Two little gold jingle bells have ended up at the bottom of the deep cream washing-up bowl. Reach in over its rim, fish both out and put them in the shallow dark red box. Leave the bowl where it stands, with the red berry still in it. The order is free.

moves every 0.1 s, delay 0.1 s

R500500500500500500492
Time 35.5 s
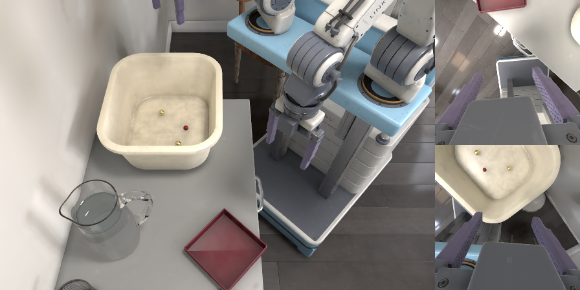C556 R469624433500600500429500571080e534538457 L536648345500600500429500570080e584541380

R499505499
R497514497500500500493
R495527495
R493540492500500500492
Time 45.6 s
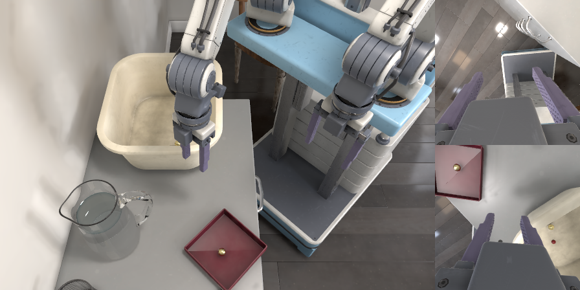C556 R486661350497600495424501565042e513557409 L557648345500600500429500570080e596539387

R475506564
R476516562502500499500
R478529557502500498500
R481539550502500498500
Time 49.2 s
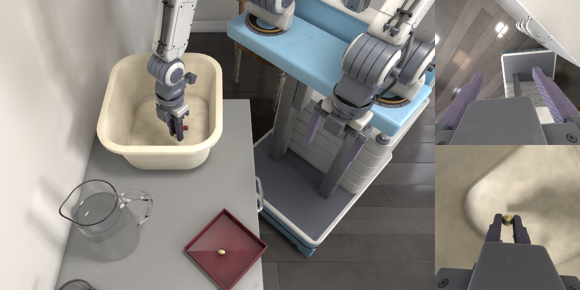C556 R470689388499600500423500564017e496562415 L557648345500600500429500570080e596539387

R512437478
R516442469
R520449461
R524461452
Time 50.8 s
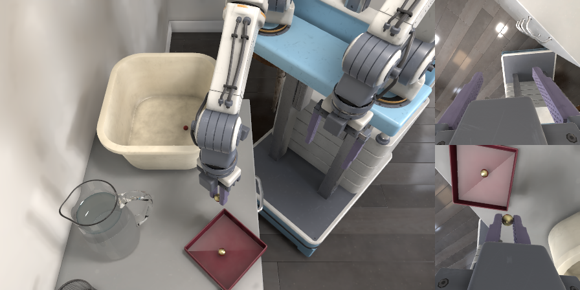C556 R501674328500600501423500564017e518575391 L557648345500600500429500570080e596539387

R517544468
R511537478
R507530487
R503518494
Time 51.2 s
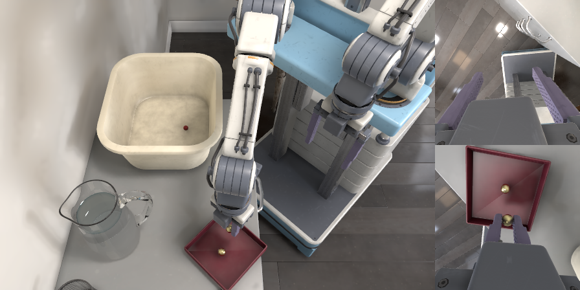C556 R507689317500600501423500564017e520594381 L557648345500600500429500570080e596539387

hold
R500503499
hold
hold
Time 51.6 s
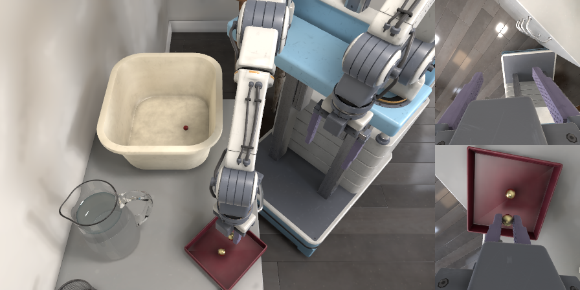C556 R508693316500600500423500564017e520596380 L557648345500600500429500570080e596539387

hold
R500509500500499500500
R500518500
R500525500
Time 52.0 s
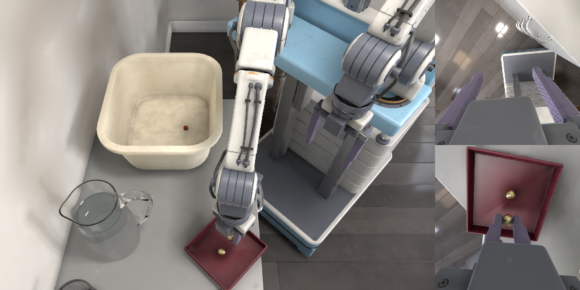C556 R508695316500600500423500564017e520597379 L557648345500600500429500570080e596539387

R500524500
R500518500
R500512500
hold
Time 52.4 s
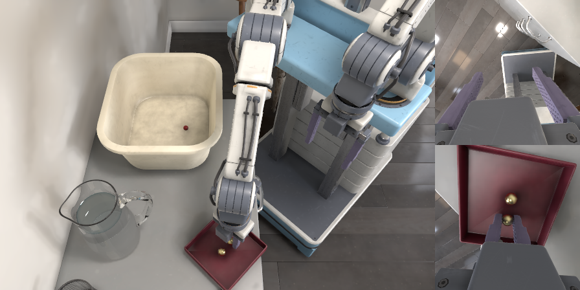C556 R508701315500600500423500563017e520601378 L557648345500600500429500570080e596539387

R500502500500500500525
hold
hold
hold
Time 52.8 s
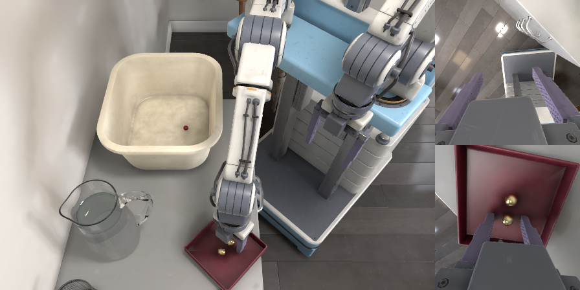C556 R508702315500600500423500563042e520602378 L557648345500600500429500570080e596539387

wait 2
R500493501
R500484501
R501472502
R501463504
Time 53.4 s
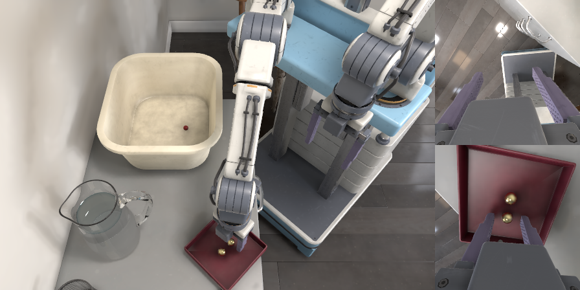C556 R508699316500600500423500563042e520601378 L557648345500600500429500570080e596539387

R502455509
R503450514
R504448520
R505451524501500500538
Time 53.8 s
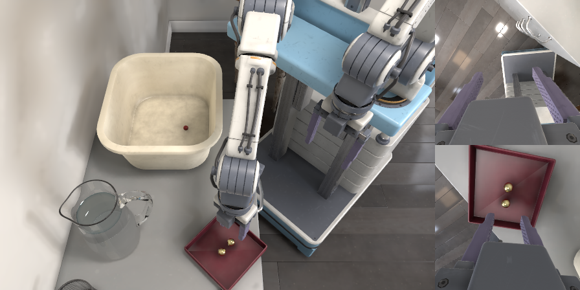C556 R508685319500600500423500563042e521590382 L557648345500600500429500570080e596539387

R505459523
R504470519
R502482512
hold
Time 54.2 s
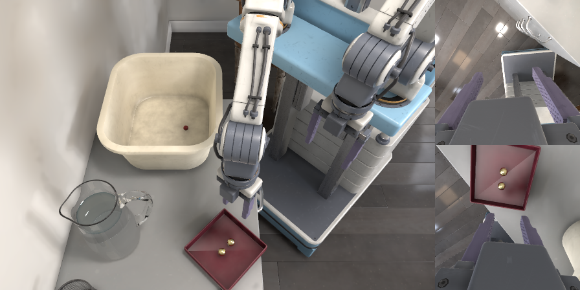C556 R510672326500600500423500563042e522576389 L557648345500600500429500570080e596539387

R500497503500500500500
R500500501
hold
hold
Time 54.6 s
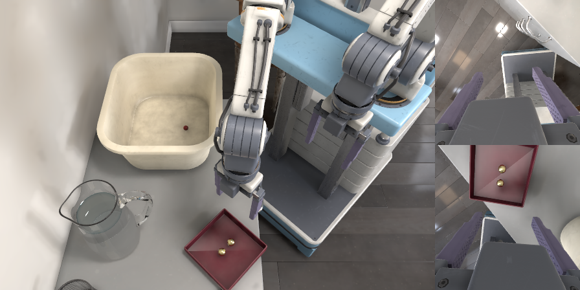C556 R510671327500600500423500563080e522574391 L557648345500600500429500570080e596539387

hold
hold
hold
hold
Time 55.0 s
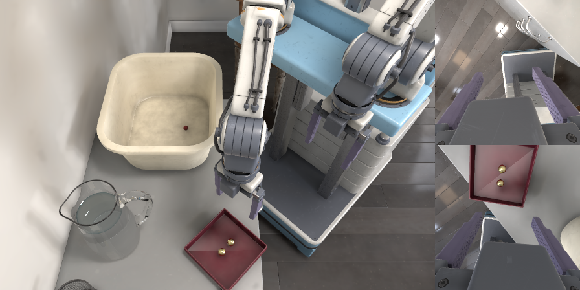C556 R510671327500600500423500563080e522574391 L557648345500600500429500570080e596539387

hold
hold
hold
hold
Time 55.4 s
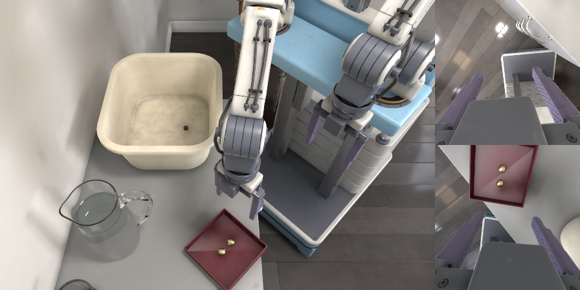C556 R510671327500600500423500563080e522574391 L557648345500600500429500570080e596539387

done
